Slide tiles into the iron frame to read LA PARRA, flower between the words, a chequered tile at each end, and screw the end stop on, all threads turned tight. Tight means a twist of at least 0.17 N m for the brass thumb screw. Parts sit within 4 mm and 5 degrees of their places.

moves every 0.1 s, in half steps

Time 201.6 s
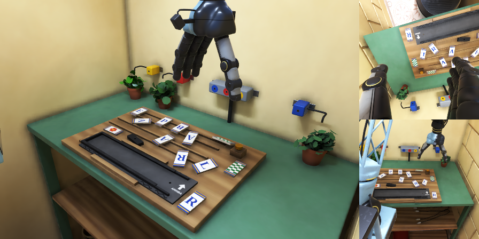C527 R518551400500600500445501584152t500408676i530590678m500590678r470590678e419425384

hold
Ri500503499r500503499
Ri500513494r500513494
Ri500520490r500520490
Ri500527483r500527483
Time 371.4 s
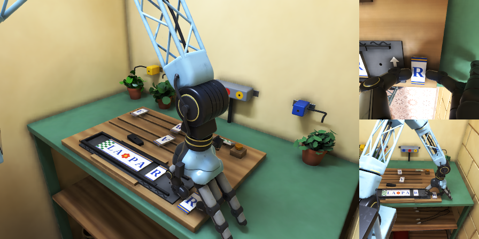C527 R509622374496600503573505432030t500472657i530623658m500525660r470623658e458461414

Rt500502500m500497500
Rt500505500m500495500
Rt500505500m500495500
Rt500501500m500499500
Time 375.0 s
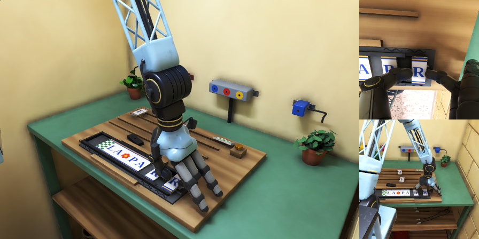C527 R498619389506600503576497436027t500473658i530616665m500523660r470615665e445450416

R498508502491500506500t500499500m500501500
R501506504493500507500
R500504502495500505500t500498500i500501499m500502500r500501499
R497504505t500496500i500506495m500504500r500506496
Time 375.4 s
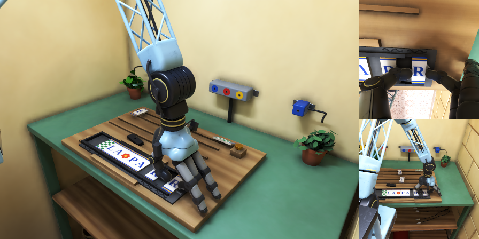C527 R498620389502600498576498436029t500472658i530614666m500524661r470614665e445454424

R486504513500500500500t500497500i500508493r500508494
R476500521i500508493r500508494
R466498527
R458500535i500503498
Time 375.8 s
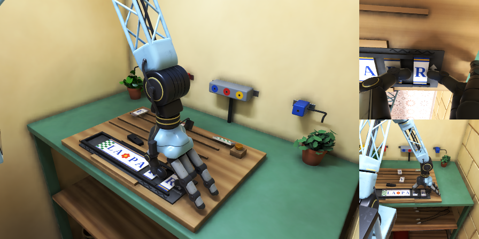C527 R494620393502600499576498436035t500470658i530622659m500528661r470623658e442452425

R458502535
R463500530
R470502524
R481502516
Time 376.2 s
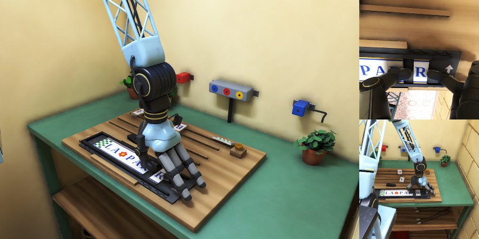C527 R486620399502600499576498436034t500471657i530624658m500528661r470623658e438449427

R489502508
hold
Rt500498502
hold
Rt500497502
R500498500
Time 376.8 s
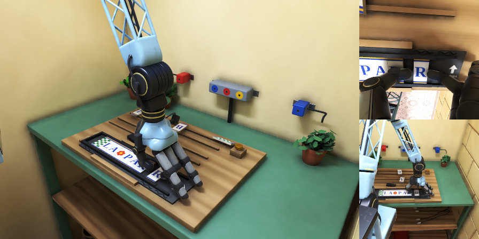C527 R485620400501600499576498436034t500471657i530624658m500528661r470623658e437449427

R502492500
R504486499
R504484499t500499500
R501482506t500501499i500501499r500501499
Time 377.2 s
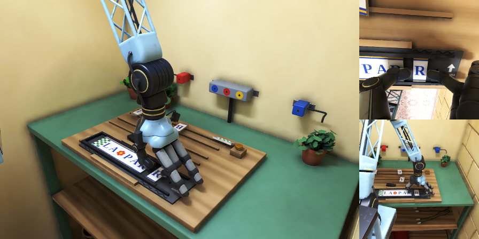C527 R485618400502600499577498436036t500468659i530624658m500528661r470623658e435448427

R500480520500502500500
R502482542500506500500e465500539
R503490567500510500500i500502498
R505498589498512500500
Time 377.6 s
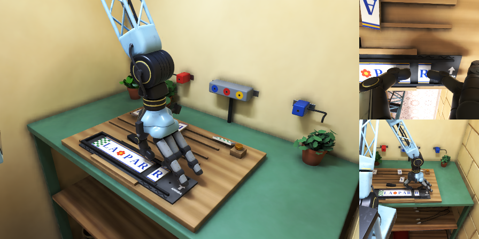C527 R486615408502600499574498433035t500469658i530623659m500528661r470624657e429448434

R504500605500512500500
R504500615500514500500
R504502617500514500500
R505500609500512500500e455530564
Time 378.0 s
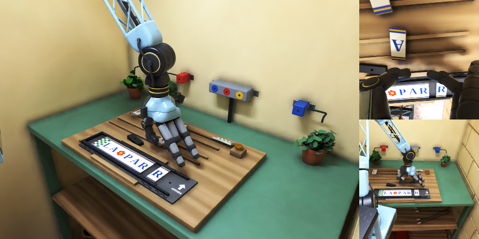C527 R487615430501600498567497426035t500469658i530623659m500528661r470624657e420453448

R504500593502510500500e463528552
R503500571502508500500e474520536
R503500546502506500500e485512519
R501500526
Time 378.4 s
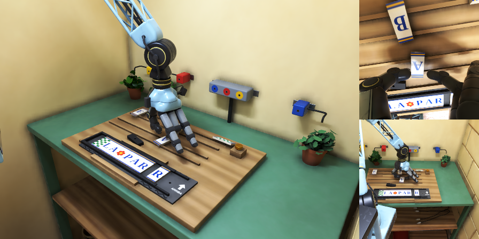C527 R488615446501600498562498422035t500469658i530623659m500528661r470624657e414458457

hold
hold
hold
R504508497500498500500
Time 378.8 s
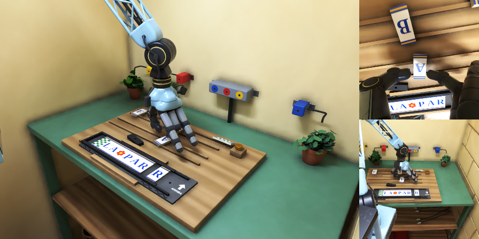C527 R488615447501600499562498421035t500469658i530623659m500528661r470624657e413458457

R507516495500494500500
R505522495
R504520497t500502500i500502498m500498500
R500516500m500497499
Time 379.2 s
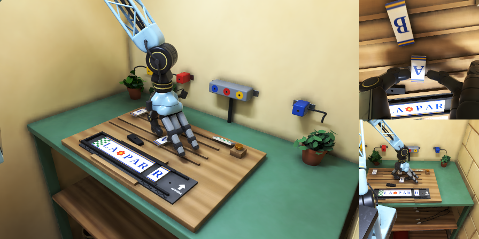C527 R489618446501600498564498423035t500470658i530623659m500527661r470624657e416460457

R500512500t500503499i500498501m500494498r500495504
R500506500t500500499i500502498m500499500r500500499
Rt500501500i500505496m500501500r500502499
Ri500505496
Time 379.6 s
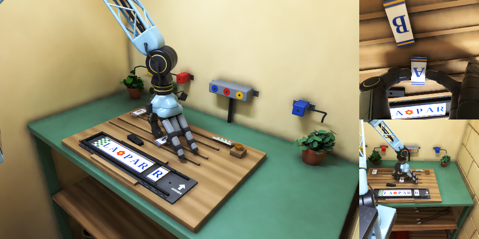C527 R489620446501600499564498423030t500471657i530621661m500525660r470623658e417461457

Rt500503500i500504496m500496500
Rt500505500
Rt500505500m500495500
Rt500500499m500499499
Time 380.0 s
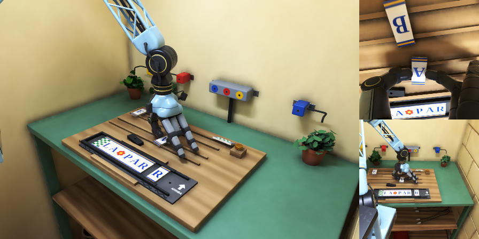C527 R489620446501600499564498423027t500473659i530621660m500523661r470625657e417460457

Rt500502498i500501499m500495497r500495504
Ri500497502r500493506
Rt500503499i500495504m500495498r500492506
Ri500495504r500492506
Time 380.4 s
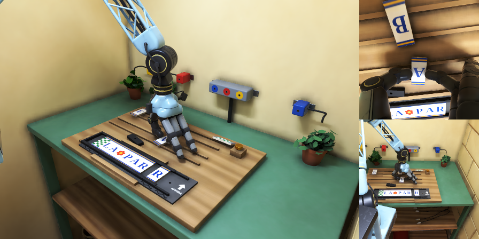C527 R489620446501600499564498423027t500473658i530614666m500523660r470617663e417461457

Ri500498502r500492506
Ri500498501r500492505
Rr500492505
R500498500i500498501r500492505
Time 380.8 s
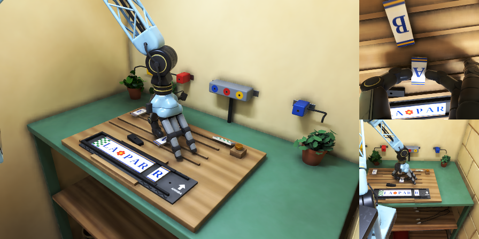C527 R489620446502600498564498423027t500473658i530612667m500523660r470607669e417461458

R500496500i500496503m500496499r500495503
R500492500t500502499r500499501
R500486500i500498501m500497499r500502499
R501480496500494500500i500503498r500504498
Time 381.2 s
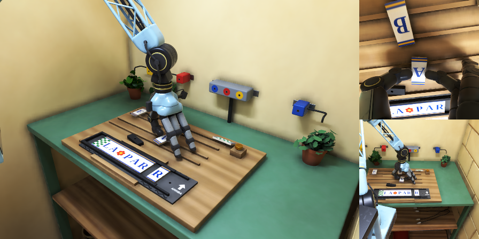C527 R489618446501600499564498423027t500473658i530609669m500523660r470606671e416460457

R502480491500486500500i500503497r500504498
R504484479500468500500r500504498
R504488467500446498500i500502499r500503498
R506492456500428498500i500501500
